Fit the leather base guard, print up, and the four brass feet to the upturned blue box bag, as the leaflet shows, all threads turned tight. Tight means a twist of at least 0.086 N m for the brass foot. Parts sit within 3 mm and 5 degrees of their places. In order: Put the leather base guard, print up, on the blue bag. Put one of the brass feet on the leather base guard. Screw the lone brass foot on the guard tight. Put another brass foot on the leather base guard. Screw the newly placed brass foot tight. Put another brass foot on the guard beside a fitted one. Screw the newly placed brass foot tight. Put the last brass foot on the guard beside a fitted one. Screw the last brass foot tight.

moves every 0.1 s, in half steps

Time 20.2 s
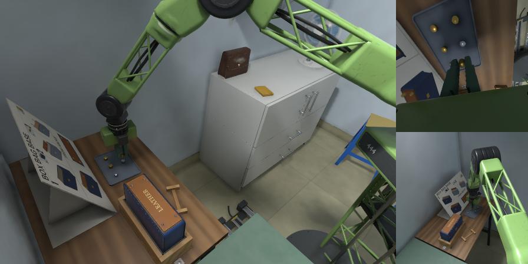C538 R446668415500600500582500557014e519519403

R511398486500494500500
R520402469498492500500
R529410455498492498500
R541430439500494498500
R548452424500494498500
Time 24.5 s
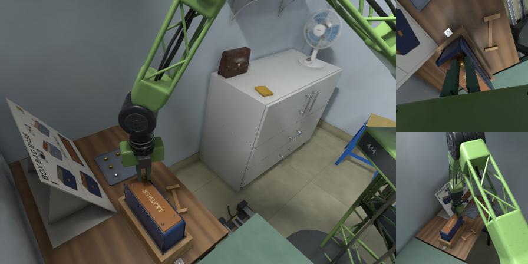C538 R475649372500600500596500526014e534486373

R500502500500580500500
R500502500500580500500
R500502500500580500500
R500502500500580500500
R500502500500580500500
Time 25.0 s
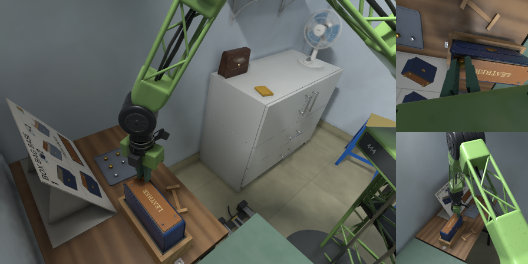C538 R475649372500600500587500451014e534486373

R500502500500580500500
R498502500500580500500
R498502500500580500500
R498502500500580500500
R500502500500580500500
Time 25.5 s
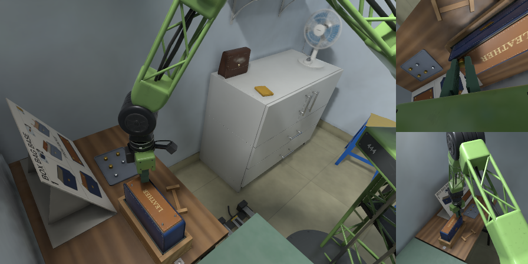C538 R475649371500600500529500404014e534486373

R500502500500580500500
R498502500500580500500
R498502500500580500500
R498502500500580500500
R498502500500580502500
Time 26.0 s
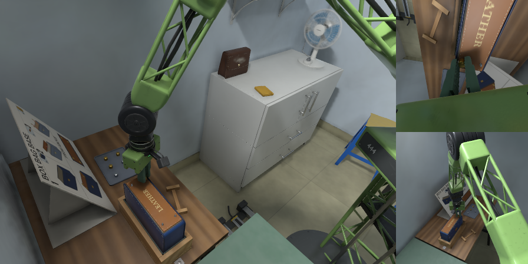C538 R475649371500600500453500412014e534486373

R500502500500578502500
R500502500500578500500
R500502500500580500500
R500502500500580500500
R500502500498580500500
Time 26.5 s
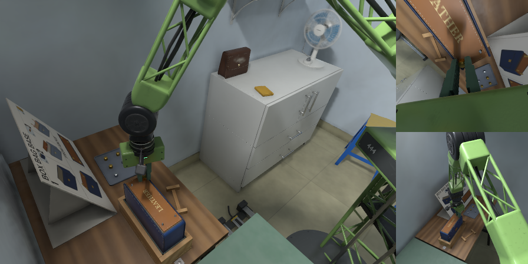C538 R475649371500600500405500469014e534486373

R500500500500580500500
R500500500500580500500
R500500500500580500500
R500500500500580500500
R500500500500580500500
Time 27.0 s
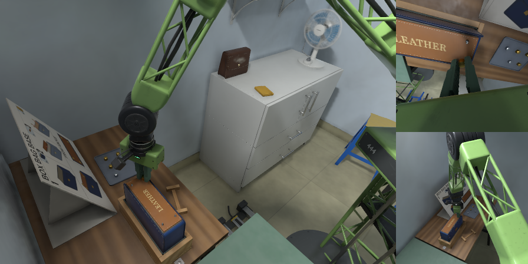C538 R475649371500600500410500544014e534486373

R500500500500580500500
R500500500500580500500
R500500500500580500500
R500500500500580500500
R500500500500570500510
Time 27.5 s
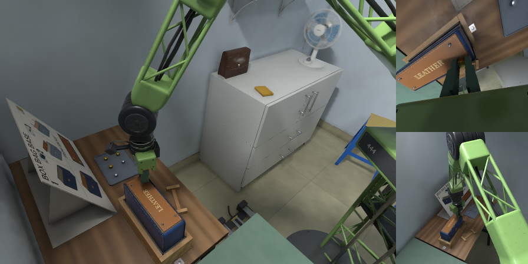C538 R475649371500600500466500594014e534486373

R500500500500538500507
hold
hold
R500500500500500500500
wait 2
R500500500500466500500
R500500500500430500500
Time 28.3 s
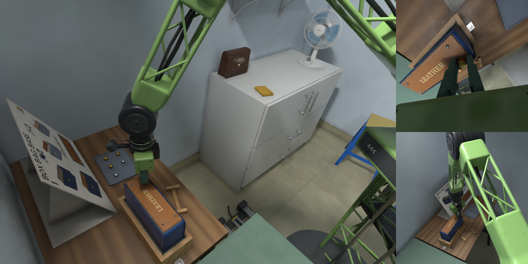C538 R475649371500600500466500594021e534486373

R500498500500420500500
R500498500500420500500
R500500500500420500500
R500502500500420500500
R500500500500420500500
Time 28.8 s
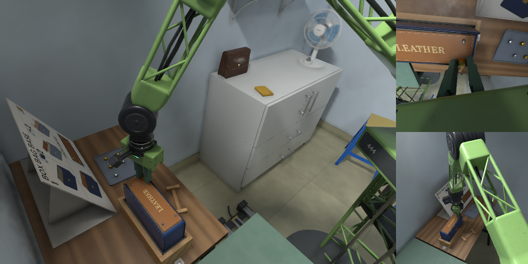C538 R475649371500600500410500543021e534486373

R500500500500420500500
R500500500500420500500
R500500500500418500500
R500500500500418500500
R500500500500420500500
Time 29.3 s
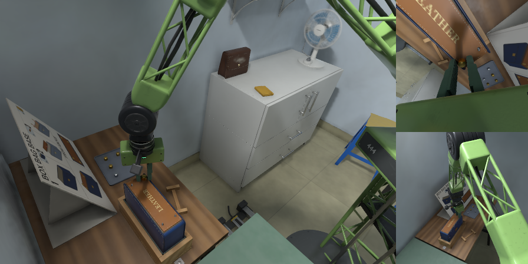C538 R475649371500600500406500467021e534486373

R500500500500420500500
R500500500500420500500
R500500500500420500500
R500500500500420500500
R500500500500420500500
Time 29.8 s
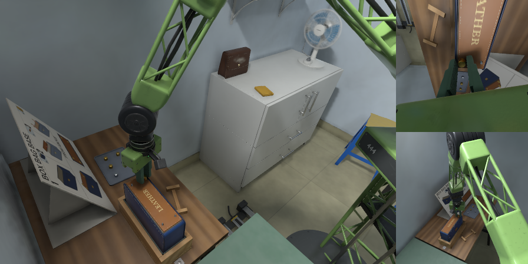C538 R475649371500600500456500410021e534486373

R500500500500420500500
R500500500500420500500
R500500500500420500500
R500500500500420500500
R500500500500420500500
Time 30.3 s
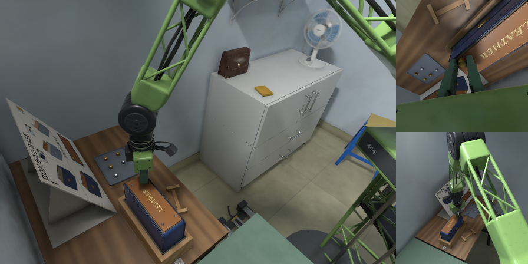C538 R475649371500600500532500405021e534486373

R500500500500420500500
R500500500500418500500
R500500500500418500500
R500500500500420500500
R500500500500420500500
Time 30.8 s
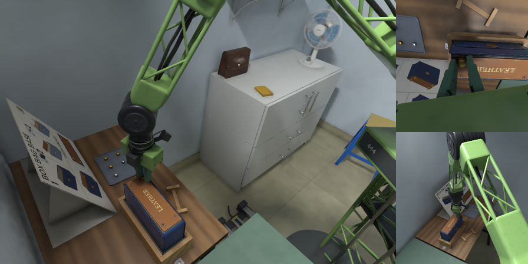C538 R475649371500600500589499455021e534486373

R500500500500420500500
R500500500500420502500
R500500500500420502500
R500500500500420500500
R500500500500420500500
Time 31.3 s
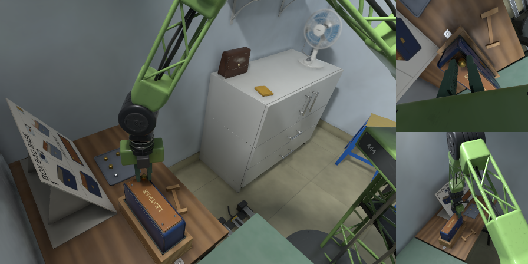C538 R475649371500600500595500530021e534486373

R500500500500420500500
R500500500500420500500
R500500500500420500500
R500500500500420502500
R500500500500420502500
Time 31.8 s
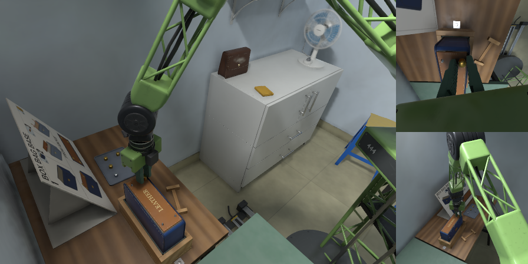C538 R475649371500600499547500588021e534486373

R500500500500436500479
R500500500500468500500
R500500500500490500500
hold
hold
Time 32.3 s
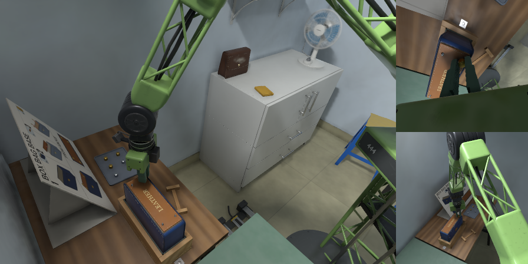C538 R475649371500600500518500598014e534486373

hold
hold
R500498500500534500500
R500498500500566500500
R500498500500576500500
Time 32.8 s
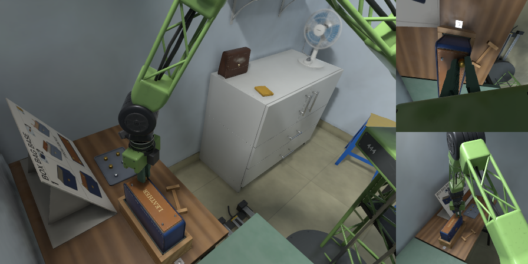C538 R475649371500600499548501588013e534486373

R500498500500578500500
R500498500500578500500
R500498500500578500500
R500498500500578500500
R500498500500578500500
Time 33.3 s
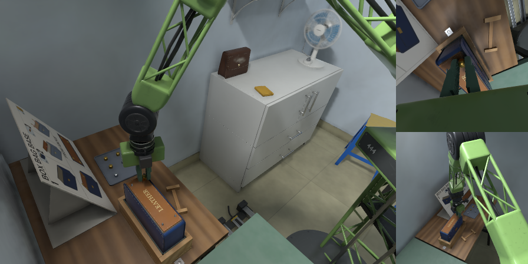C538 R475649372499600500595501531013e534486373

R500498500500578498500
R500498498500578498500
R500498500500578500500
R500500500500578500500
R500500500500578500500
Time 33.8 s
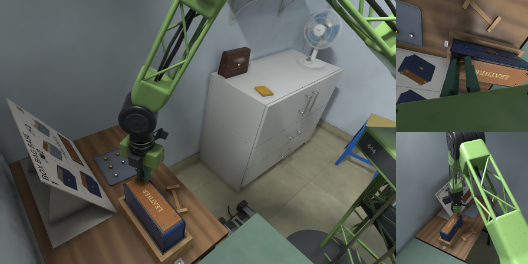C538 R475649371500600500590500457013e534486373

R500498500500578500500
R500500500500578500500
R500498500500576500500
R500498500498576500500
R500498500498578500500
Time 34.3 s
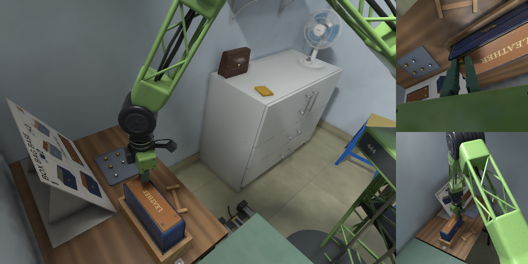C538 R475649371500600500537500407013e534486373

R500498500500578500500
R500498500500578500500
R500498500500578500500
R500498500500580500500
R500498500500580500500
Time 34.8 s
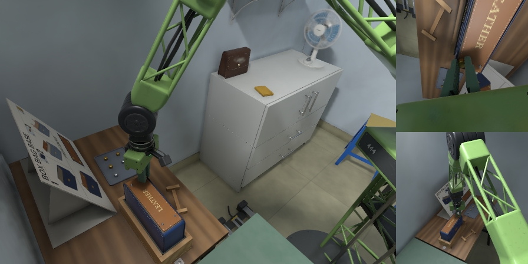C538 R475649371500600500462500407013e534486373

R500498500500580500500
R500498500500582500500
R500498500500582500500
R500498500500580500500
R500498500500580500500
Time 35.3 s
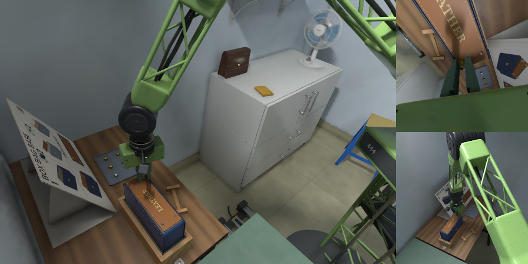C538 R475649371500600500408500461013e534486373

R500498500500580500500
R500498500500582500500
R500498500500582500500
R500498500500580500500
R500498500500580500500
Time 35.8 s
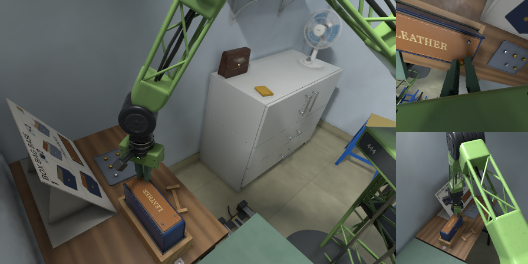C538 R475649371500600500407500537013e534486373

R500498500500582500500
R500498500500582500500
R500498500500580500500
R500498500500580500500
R500498500500580500510
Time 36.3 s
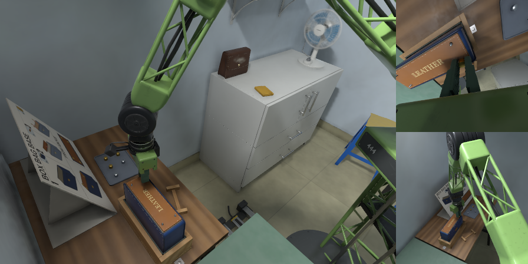C538 R475649371500600500461500592013e534486373

R502498500500556500507
R502498500500522500500
hold
hold
hold
R500500498500466500500
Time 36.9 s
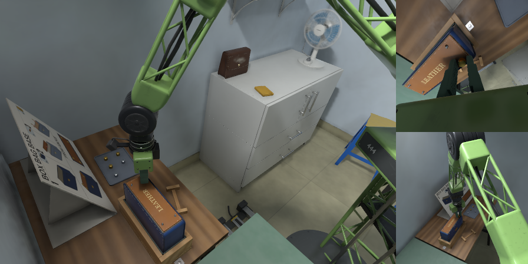C538 R475649372500600500477500597021e534486373

R500500498500432500500
R500500500500420500500
R500500500500418500500
R500500500500418500500
R500500500500420500500
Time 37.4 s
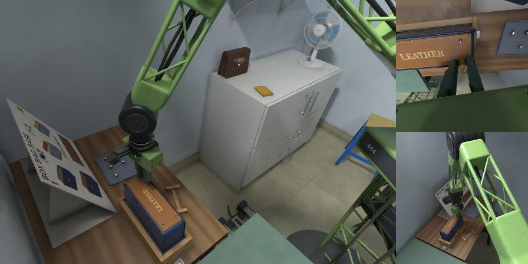C538 R475649371500600500418500557021e534486373

R500500500500420500500
R500500500500420500500
R500500500500420500500
R500500500500420500500
R498500500500418500500
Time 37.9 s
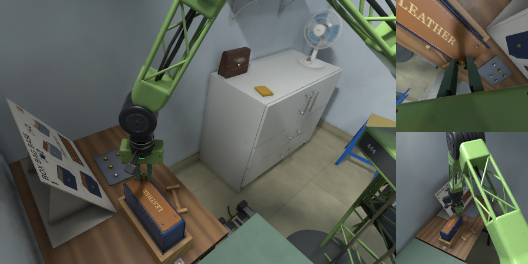C538 R475649371500600500401500483021e534486373

R498500500500418500500
R500500500500420500500
R502500500500420500500
R500500500500420500500
R500500500500420500500
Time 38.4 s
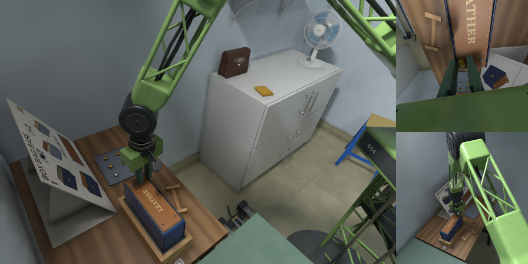C538 R475649371500600500442500419021e534486373

R500500500500420500500
R500500500500420500500
R500500500500418500500
R500500500500418500500
R500500500500420500500
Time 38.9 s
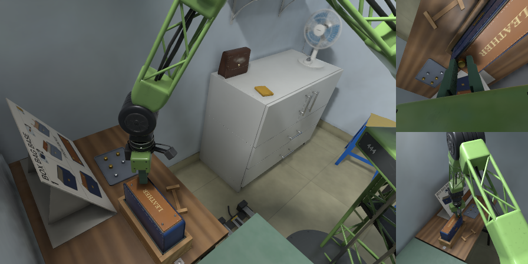C538 R475649371500600500516500401021e534486373

R500500500500420500500
R500500500500420500500
R500500500502420500500
R500500500502420500500
R500500500500420500500
